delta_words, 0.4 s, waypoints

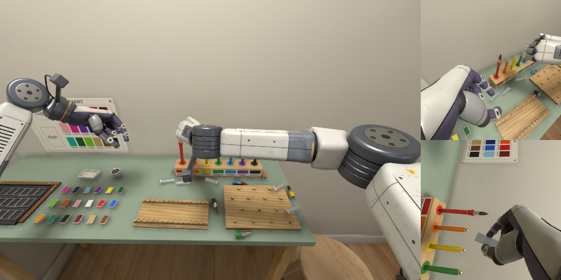R -51 336 525, 27 61 74, -87 -18 46, 5, tips 15 32 124, 16 60 125, 7 44 64, -10 43 57, -22 42 52. L -273 294 449, 56 78 -26, -32 -9 -94, 13, tips 15 -27 124, 15 -66 126, 6 -43 74, -10 -40 66, -21 -39 60. Base. Camera 556, 0 55 84, 100 0 0

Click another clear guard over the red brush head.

R left 54 up 18 away 37 tipaway 10 ccw 9 tipright 11 close 5t501510497i501491497m500501498r500501498l500500499 L right 0 open 1t500501500i500500500m500500500r500500500l500500500 B500500500
